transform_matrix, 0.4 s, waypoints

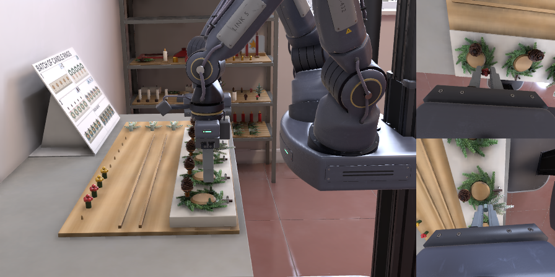R 374 90 91, 0 0 -100, -100 0 0, 11. L 375 292 87, 0 0 -100, 0 -100 0, 19. Base. Camera 373 1280 459, 0 -96 -29, -100 0 -2
right matrix: -0.003 -1.000 -0.005 0.374 -1.000 0.003 -0.001 0.090 0.001 0.005 -1.000 0.091; gripper: 0.011
left matrix: 1.000 -0.005 -0.001 0.375 -0.005 -1.000 0.001 0.292 -0.001 -0.001 -1.000 0.087; gripper: 0.019
base: 0.000 0.000 0.000

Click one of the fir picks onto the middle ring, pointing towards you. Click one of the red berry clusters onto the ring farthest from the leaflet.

right matrix: -0.003 -1.000 -0.005 0.374 -1.000 0.003 -0.001 0.089 0.001 0.005 -1.000 0.082; gripper: 0.008
left matrix: 1.000 -0.005 -0.004 0.372 -0.005 -1.000 0.007 0.290 -0.004 -0.007 -1.000 0.077; gripper: 0.010
base: 0.000 0.000 -0.001
